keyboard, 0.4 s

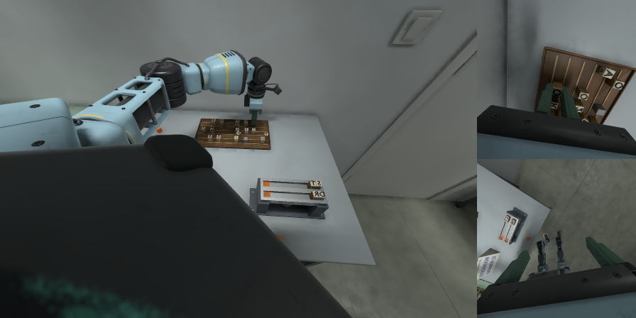R 315 84 -15, 0 100 0, 65 0 -76, 110. L 68 443 576, 0 100 0, -6 0 -100, 17. Base. Head 50 51. Camera 478, 0 78 63, 100 0 0

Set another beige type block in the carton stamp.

L> d12 r45 s37 x17
